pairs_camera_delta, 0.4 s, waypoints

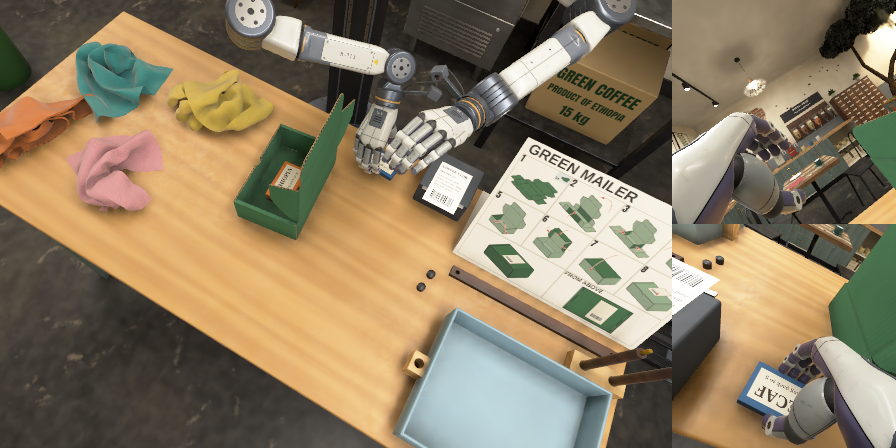R 114 -156 1043, 13 54 83, -55 74 -40, 53, tips 16 12 124, 21 80 125, 4 80 125, -13 80 122, -27 77 109. L 101 -104 713, -68 70 20, 34 7 94, 52, tips 15 -13 125, 21 -80 126, 4 -80 125, -12 -81 122, -27 -83 109. Base. Camera 884, 7 -43 -90

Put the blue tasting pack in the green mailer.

R: position x=+4 y=-21 z=-40 rotation rx=-0.2 ry=-0.8 rz=-1.8 grip=-15 thumb thumb_x=-1 thumb_y=+15 thumb_z=-2 index index_x=+0 index_y=-9 index_z=-1 middle middle_x=+0 middle_y=-6 middle_z=-1 ring ring_x=+0 ring_y=-1 ring_z=+0 little little_x=+0 little_y=-1 little_z=+0 | L: position x=+0 y=+0 z=+0 grip=-1 thumb thumb_x=+0 thumb_y=+0 thumb_z=+0 index index_x=+0 index_y=+0 index_z=+0 middle middle_x=+0 middle_y=+0 middle_z=+1 ring ring_x=+0 ring_y=+1 ring_z=+0 little little_x=+0 little_y=+1 little_z=+0 | base forward=+0 left=+0 turn_left=+0.0
